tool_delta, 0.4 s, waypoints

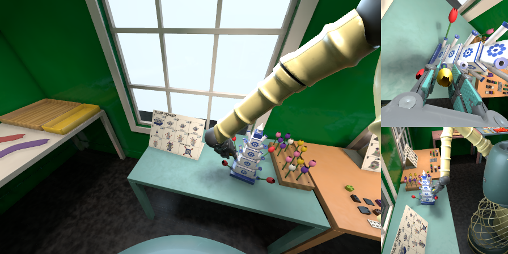R 219 557 484, 51 80 32, 86 -45 -26, 28. Base. Camera 793, 0 61 79, 100 0 0

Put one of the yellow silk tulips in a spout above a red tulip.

R500500504501499500497 B500500501
